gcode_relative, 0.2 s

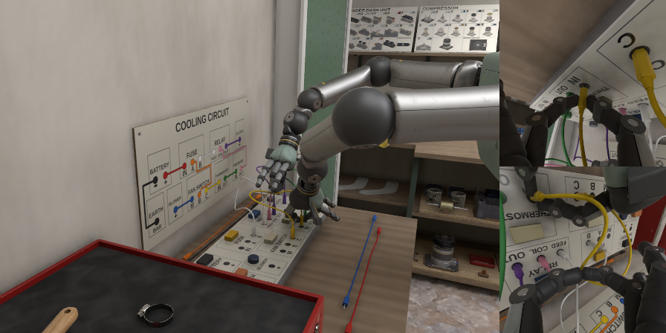R 645 -36 128, 14 59 -79, 3 80 60, 0, tips 0 -9 129, 23 77 145, 0 5 132, -23 77 145. L 559 -40 59, 18 -53 -83, 89 45 -9, 4, tips 0 12 144, 23 -99 132, 0 -10 146, -23 -101 131. Base. Camera 381 1023 544, 29 -91 -29, -95 -30 1

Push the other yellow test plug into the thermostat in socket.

T2 G91 G1 X0.1 Y0.9 Z-3.4 A0.0 B0.0 C0.0 S0.0
T2 M100 (thumb) 0.0 -2.7 -2.0
T2 M100 (index) 0.0 3.4 3.0
T2 M100 (middle) 0.0 3.5 -3.4
T2 M100 (ring) 0.0 3.2 2.8
